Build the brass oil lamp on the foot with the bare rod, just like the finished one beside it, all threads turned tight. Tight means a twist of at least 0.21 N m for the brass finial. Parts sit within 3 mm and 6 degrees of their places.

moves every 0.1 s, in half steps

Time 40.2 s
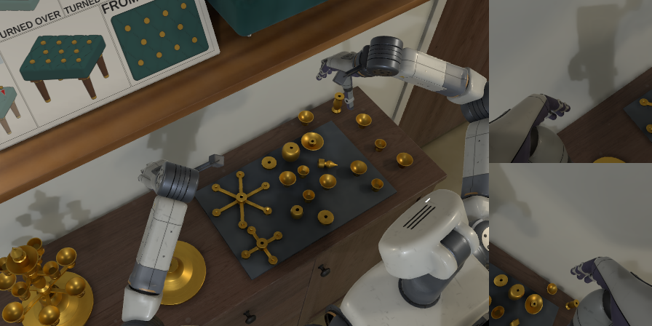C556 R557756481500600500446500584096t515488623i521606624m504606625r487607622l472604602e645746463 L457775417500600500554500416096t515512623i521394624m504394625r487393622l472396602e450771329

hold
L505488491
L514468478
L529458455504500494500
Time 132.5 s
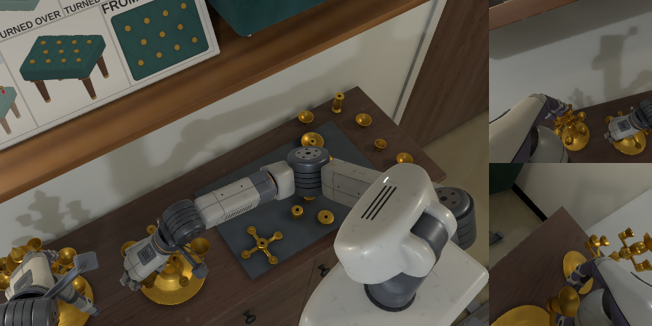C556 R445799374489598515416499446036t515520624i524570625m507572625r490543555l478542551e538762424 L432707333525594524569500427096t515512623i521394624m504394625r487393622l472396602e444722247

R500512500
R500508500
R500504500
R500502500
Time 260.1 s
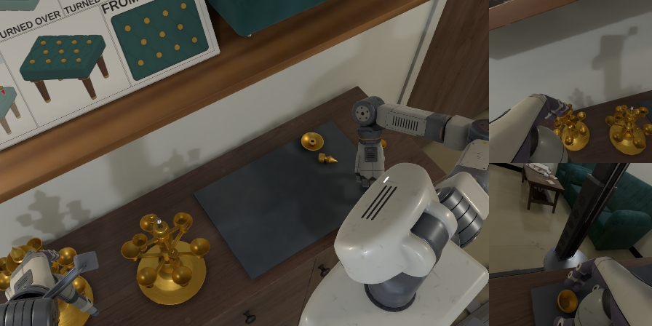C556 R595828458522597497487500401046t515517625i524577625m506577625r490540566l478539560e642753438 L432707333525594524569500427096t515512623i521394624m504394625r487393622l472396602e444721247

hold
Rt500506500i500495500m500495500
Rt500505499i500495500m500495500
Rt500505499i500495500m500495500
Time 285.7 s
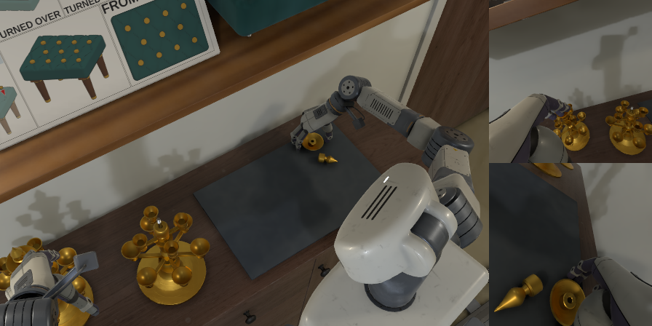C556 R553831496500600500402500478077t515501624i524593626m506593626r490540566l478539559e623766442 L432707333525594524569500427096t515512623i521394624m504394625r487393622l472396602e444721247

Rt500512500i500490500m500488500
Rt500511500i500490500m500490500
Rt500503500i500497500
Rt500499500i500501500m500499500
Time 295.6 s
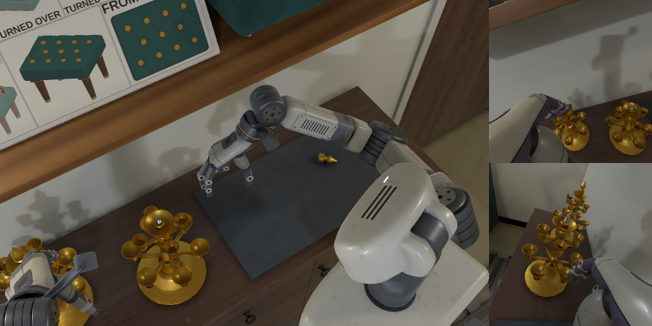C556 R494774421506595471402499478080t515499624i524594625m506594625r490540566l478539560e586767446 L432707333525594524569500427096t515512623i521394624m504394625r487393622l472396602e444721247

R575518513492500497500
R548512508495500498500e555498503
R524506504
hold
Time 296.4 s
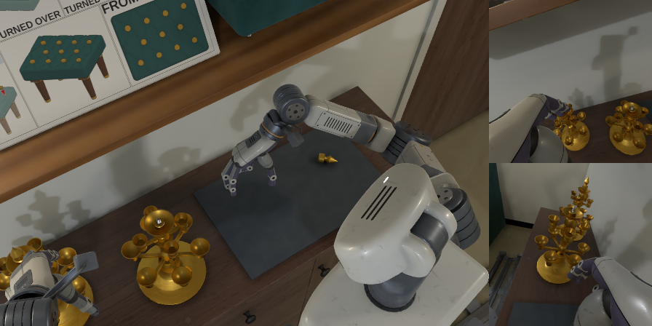C556 R505776423507594467402500478080t515499624i524594625m506594625r490540566l478539560e598767446 L432707333525594524569500427096t515512623i521394624m504394625r487393622l472396602e443722247

R517512516505490506500
R531522532510482511500t500512500i500489500m500488500
R543530544513476514500t500510500i500490500m500490500
R552536553518470518500t500503500i500498500m500498500r500500499l500500499
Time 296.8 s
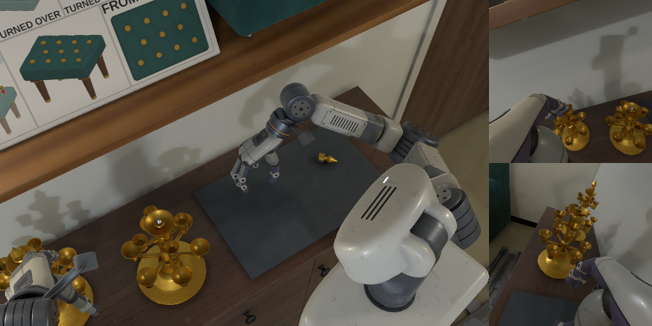C556 R510780429505596473405496468052t515513624i524580626m506580626r490540566l478539560e605767446 L432707333525594524569500427096t515512623i521394624m504394625r487393622l472396602e443722247

R556538557518468520500t500502500i500496500m500496500r500500499l501500500
R556538557518468520500t500503500i500497500m500497500r501500500
R556540557518468518500t500501500i500498500m500498500r500500501
R558540557518468520500t501506499i500496499m500496499r500500499l500500498
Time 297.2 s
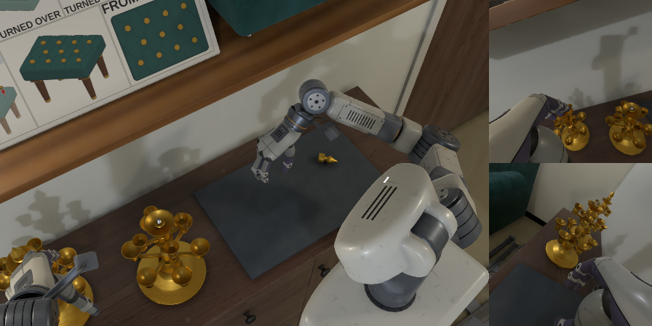C556 R521788440496599485416489448044t515517624i524576626m506576626r491540566l479539560e616767443 L432707333525594524569500427096t515512623i521394624m504394625r487393622l472396602e443722247

R558540557518468520500t500501500i500498500m500498500r499500500l499500500
R559540558520468519500t500505499i500496499m500496499r500500498l500500499
R556540557520468519500t500499500i500501500m500501500r500500501l500500501
R556538557520468519500
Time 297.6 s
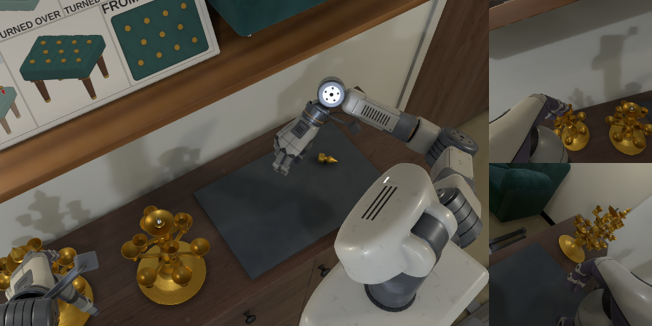C556 R532796452485599496431486429037t515521624i524573625m506573625r490540565l479539559e626766441 L432707333525594524569500427096t515512623i521394624m504394625r487393622l472396602e443722247

R556540557518468518500t500498501
R557540559518468518500
R557542559520468519500
R557540559520468519500
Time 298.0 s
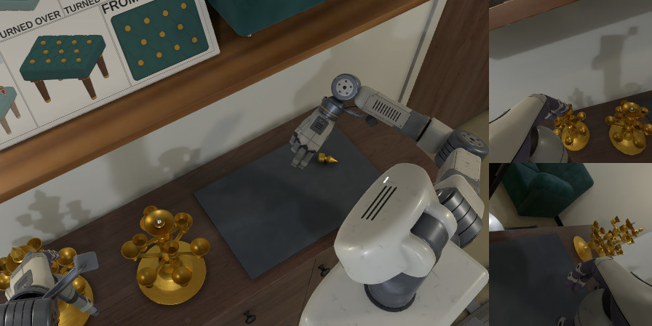C556 R543803464472596504449488415041t515519625i524575625m506575625r490540566l478539560e631765439 L432707333525594524569500427096t515512623i521394624m504394625r487393622l472396602e443722247

R559542558520466519500
R557540559520466519500
R557542559520468519500
R550544554518472518500
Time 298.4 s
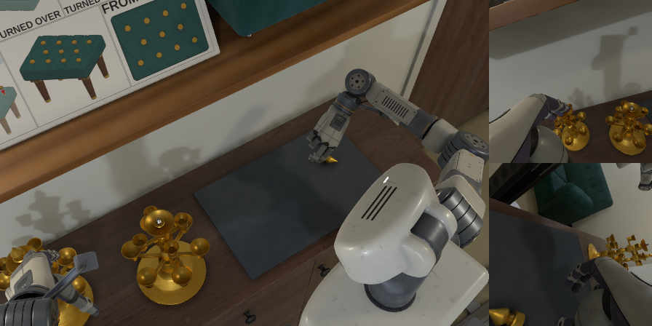C556 R554811475458590508470495405041t515519625i524575625m506575625r490540566l478539560e632766438 L432707333525594524569500427096t515512623i521394624m504394625r487393622l472396602e443722247

R544548546514476515500
R525548528509484509500
R510544511
R501528502
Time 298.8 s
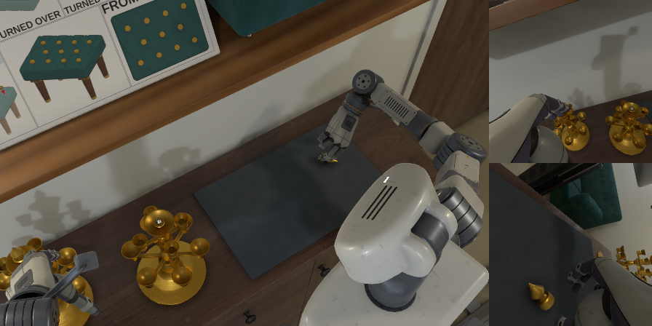C556 R559820482450586508482499402041t515519625i524575625m506575625r490540566l478539560e629768438 L432707333525594524569500427096t515512623i521394624m504394625r487393622l472396602e443722247

hold
R500500500502500499500
hold
hold
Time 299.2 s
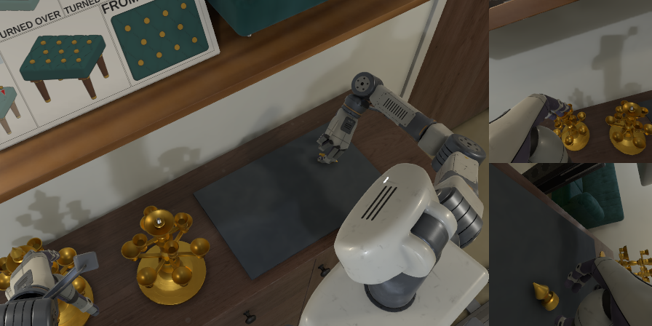C556 R559821482451587509482500402041t515519625i524575625m506575625r490540566l478539560e629768438 L432707333525594524569500427096t515512623i521394624m504394625r487393622l472396602e443722247

R500510500
R500522500
R500532500500502500500
R501532502
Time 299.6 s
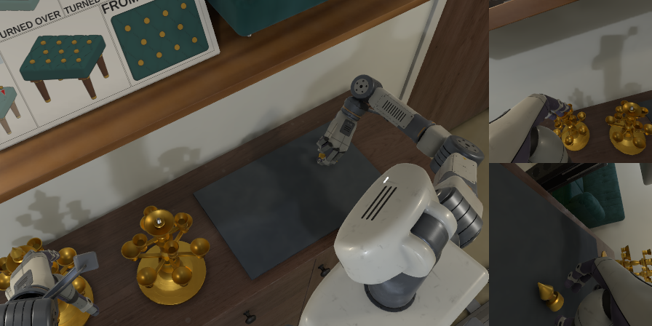C556 R559825482451587509482500402041t515519625i524575625m506575625r490540566l478539560e628770437 L432707333525594524569500427096t515512623i521394624m504394625r487393622l472396602e443722247

R503528501
R500524500
R500518500
R500512500
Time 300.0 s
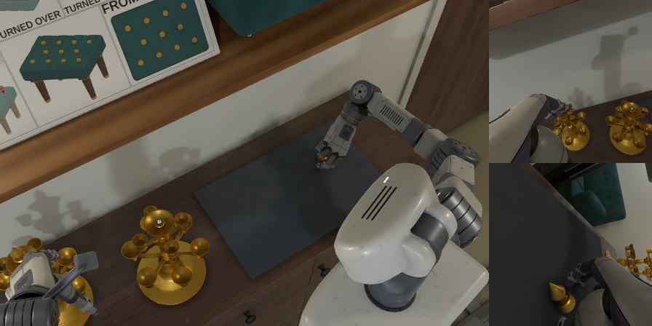C556 R559830482451587510481500402041t515519625i524575625m506575625r490540566l478539560e627771437 L432707333525594524569500427096t515512623i521394624m504394625r487393622l472396602e443722247

R500504500
hold
Rt500506500i500496500m500496500
hold
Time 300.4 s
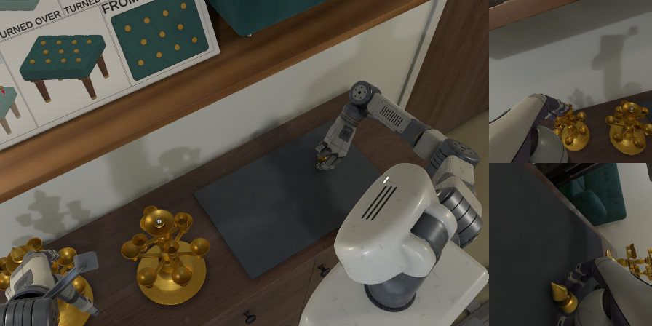C556 R559830482451587510481500402037t515521625i524573625m506573625r490540566l478539560e627772436 L432707333525594524569500427096t515512623i521394624m504394625r487393622l472396602e443722247

Rt500506499i500496500m500496500
Rt500505499i500496500m500496500
Rt500504500i500496500m500496500
Ri500496500m500496500
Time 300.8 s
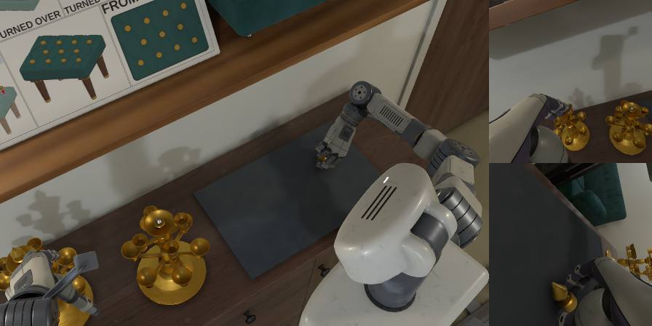C556 R559830482451587510481500402026t515527624i524568625m506568625r490540566l478539560e627772436 L432707333525594524569500427096t515512623i521394624m504394625r487393622l472396602e443722247

Rt500502500i500496500m500496500
Rt500499500i500496500m500501500
Rt500501500i500501500m501500500
Rt500509498i500498499m500497499r500500499l501500499
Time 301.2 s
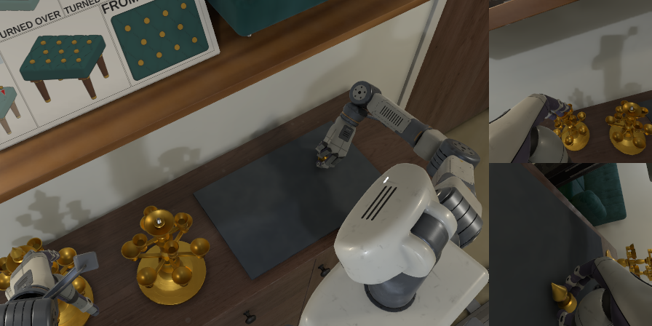C556 R559830482451587510481500402026t515527624i524567625m507568625r490540566l478539560e627771436 L432707333525594524569500427096t515512623i521394624m504394625r487393622l472396602e443722247

Rt501517495i499495498m500492497r500500497l501500497
Rt502520494i499491498m499490497
R500498500r500500497
R500488500t501517495i499491498r500500497l501500497
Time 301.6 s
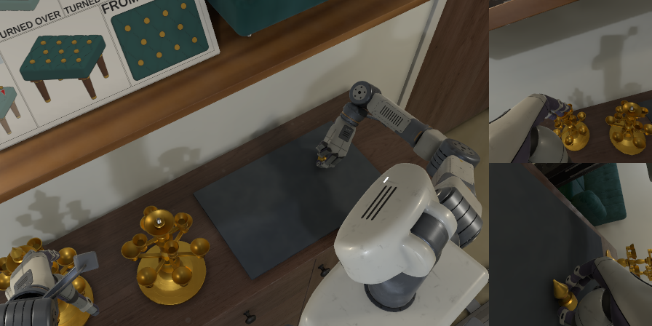C556 R559830482451587510481500402021t516530624i524566625m506567625r490540563l479539557e627771436 L432707333525594524569500427096t515512623i521394624m504394625r487393622l472396602e443722247

R499474498m500490496e512484506
R491454495497502499500r500500497
R481442487493504495500m500489496r500500497l500500498
R459440471486510489500
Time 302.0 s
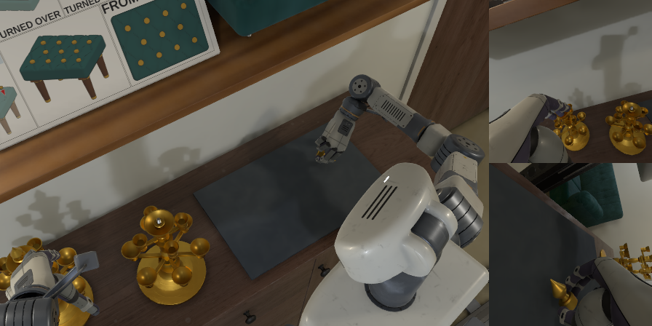C556 R557822480453588508479498402020t516531624i524564625m506566625r490540559l479539554e628768438 L432707333525594524569500427096t515512623i521394624m504394625r487393622l472396602e443722247

R440444458480516481500
R425450449474520479500m500490496r500501498l500501499
R423452450474520477500
R422454448472520478500
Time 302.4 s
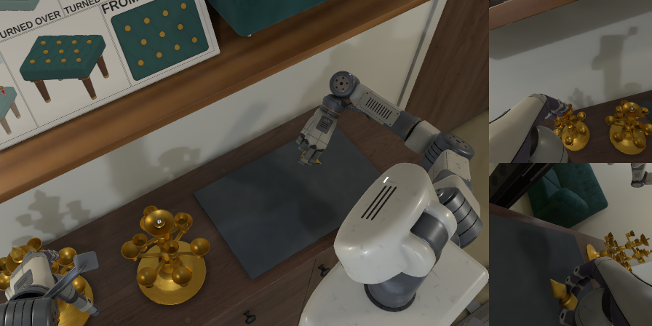C556 R543812470467594498465486407020t516531624i524564625m506566625r491541557l479540552e623769440 L432707333525594524569500427096t515512623i521394624m504394625r487393622l472396602e443722247

R422452448474520477500r499501499l500501499
R421454447473520475500
R422454448473520475500
R422454448472520478500t500516495r500502499l500501499
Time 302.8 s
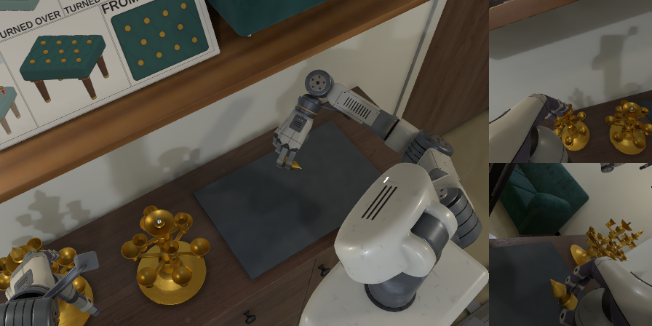C556 R529803459482597484450477416020t516531624i524564625m506566625r490541557l478541551e612771442 L432707333525594524569500427096t515512623i521394624m504394625r487393622l472396602e443722247

R422454448472520478500e443500510
R421454447472520478500
R422454448473522475500
R424456448473522475500
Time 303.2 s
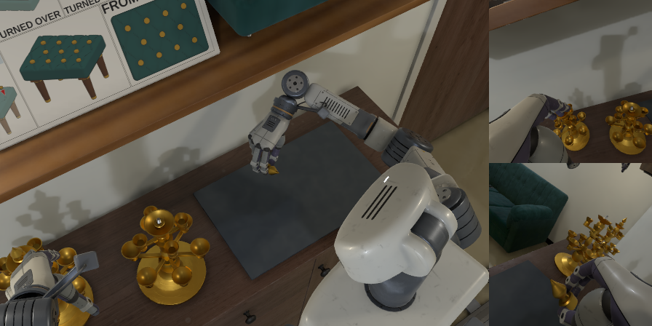C556 R514794449494594468435471429020t516531624i524564625m506566625r490543556l478542551e600771444 L432707333525594524569500427096t515512623i521394624m504394625r487393622l472396602e444721247

R425456449474522477500
R422456448474520477500
R422456448474520477500
R422456448474520477500
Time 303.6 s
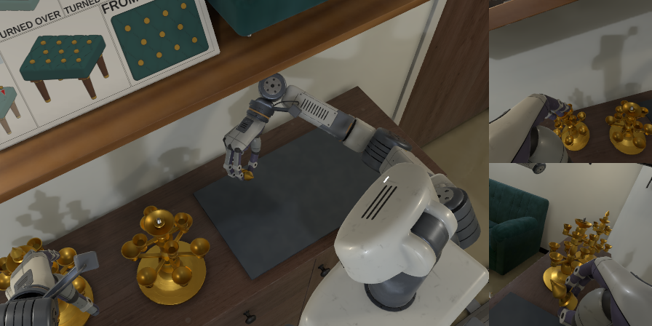C556 R499786438503587452422471444020t516530624i524564625m506566625r490543556l478542551e587771444 L432707333525594524569500427096t515512623i521394624m504394625r487393622l472396602e444721247

R424456448474522477500
R424458448472522478500
R427458449472522478500
R427458449474520477500e445488491
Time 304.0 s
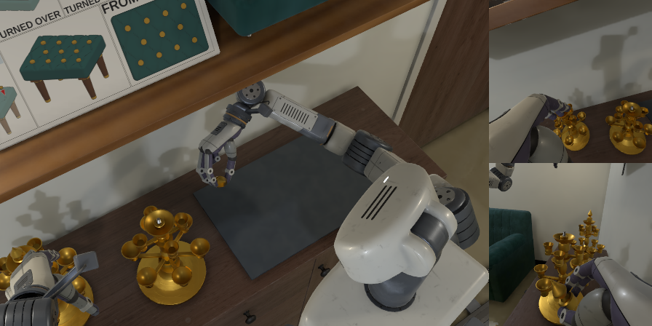C556 R485777427507576435411475461020t516531624i524564625m506566625r490543556l478542551e575770442 L432707333525594524569500427096t515512623i521394624m504394625r487393622l472396602e444721247

R425456449474520477500e445486491
R424458448474520477500t499516495e446488488
R426458447473522475500
R426458447474522477500
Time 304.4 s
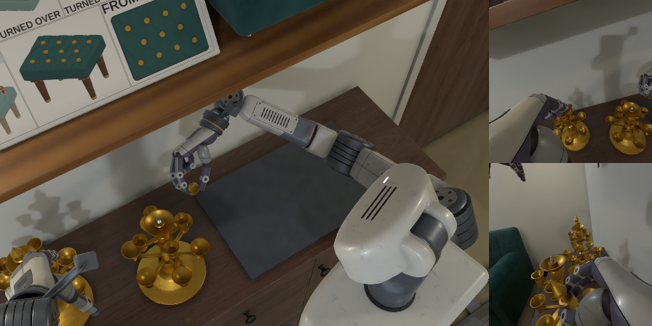C556 R470768416509561422404485478020t515531624i524563625m506567625r490543556l478542551e564767440 L432707333525594524569500427096t515512623i521394624m504394625r487393622l472396602e443722247

R427458449474520477500
R429460449474520477500
R436462453476518478500
R449472462482516484500
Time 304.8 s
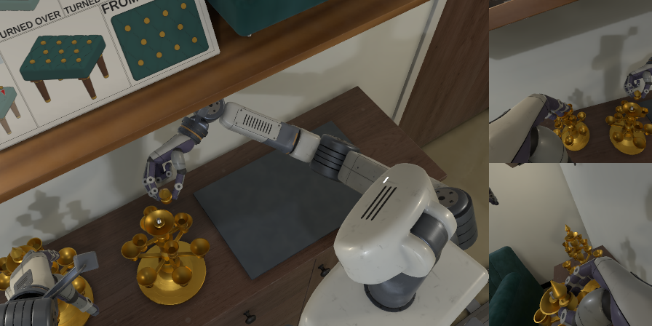C556 R456760406507546411400497491020t515531624i524563625m506567625r490543556l478542551e554765435 L432707333525594524569500427096t515512623i521394624m504394625r487393622l472396602e443722247

R466480476489510490500
R484492490494506496500
R496496497497502499500
hold
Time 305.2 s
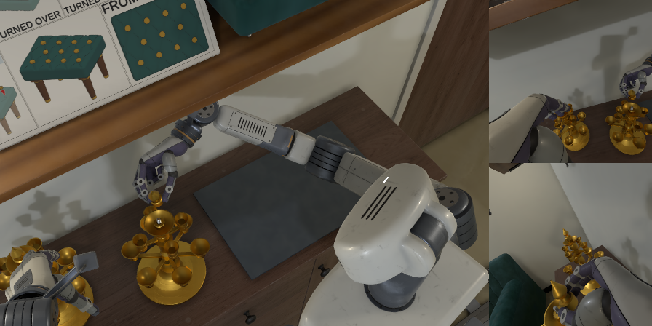C556 R453758404505542409400500495020t515531624i524563625m506567625r490543556l478542551e551765434 L432707333525594524569500427096t515512623i521394624m504394625r487393622l472396602e443722247

hold
R500500500
R497500499498500501500
R493500499495500504500
R486500498490500507500
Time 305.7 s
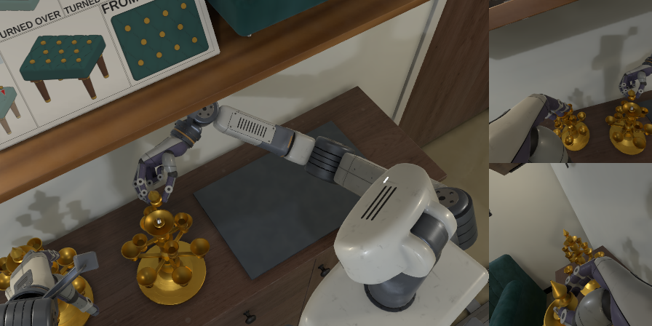C556 R453758404504541409400499495020t515531624i524563625m506567625r490543556l478542551e551765433 L432707333525594524569500427096t515512623i521394624m504394625r487393622l472396602e443722247

R478502495484500512500
R476504496482500513500
R480502496485500511500
R488500499490500507500
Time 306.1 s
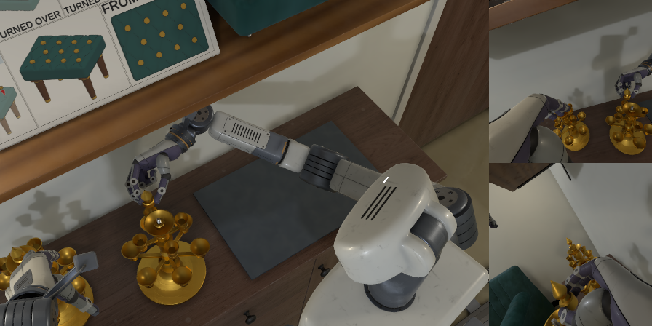C556 R448758403502532405401491495020t514531624i524563625m506567625r490543556l478542551e548767429 L432707333525594524569500427096t515512623i521394624m504394625r487393622l472396602e443722247

Rt501516495i498494498m500489495
R500500500
hold
hold
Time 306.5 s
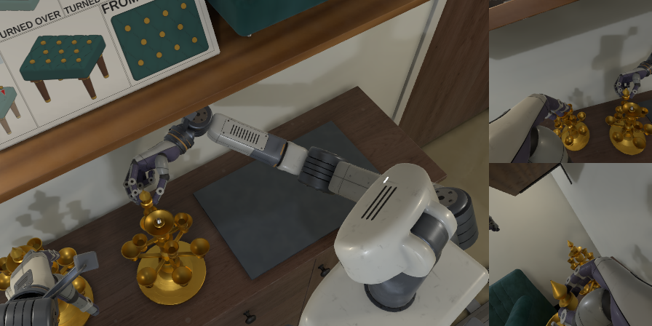C556 R448758403501529404401489496020t515530624i523563625m506566625r490543556l478542551e547768428 L432707333525594524569500427096t515512623i521394624m504394625r487393622l472396602e443722247

R504500494
R508500489
R516500479
R524500471e529520504
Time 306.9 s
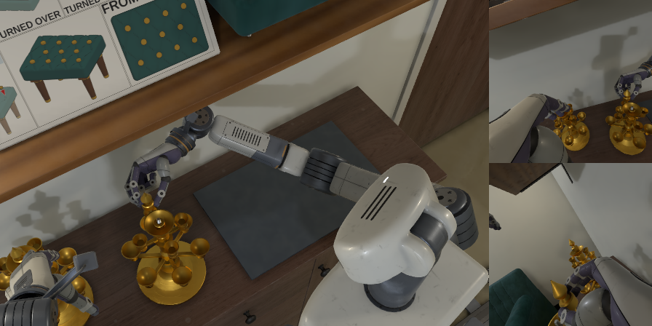C556 R449758401501530405401489496020t515530624i523563625m506566625r490543556l478542551e549770428 L432707333525594524569500427096t515512623i521394624m504394625r487393622l472396602e443722247

R527502465498500501500
R528502467
R519508475
R509510487
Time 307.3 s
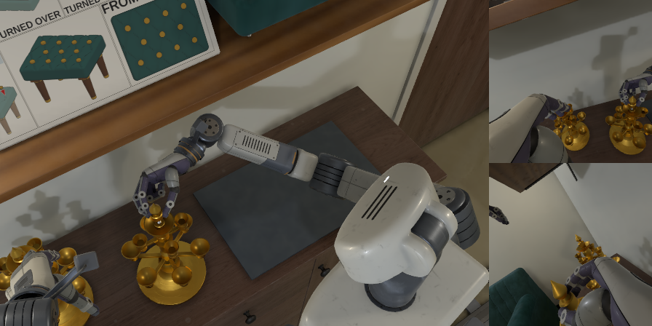C556 R454759395501529404401489496020t515530624i523563625m506566625r490543556l478542551e554774428 L432707333525594524569500427096t515512623i521394624m504394625r487393622l472396602e444721247

R503514496
R500514500
R501512502
R500508500
